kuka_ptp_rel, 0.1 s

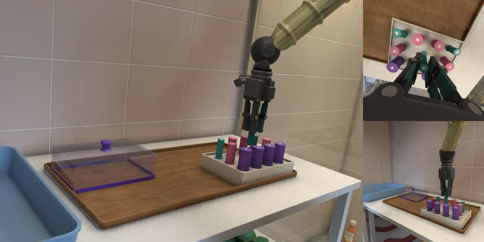R joints 146 33 13 120 123 43 -133, 634 -307 157, 1 0 -100, -12 -99 0, 18. Torso joints 686. Camera 96 612 372, 66 -72 -21, -72 -69 11

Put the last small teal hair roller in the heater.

PTP_REL {A1 -0.25, A2 0.03, A3 -0.01, A4 -0.13, A5 -0.13, A6 -0.11, A7 -0.01}
GRIP(0.0)
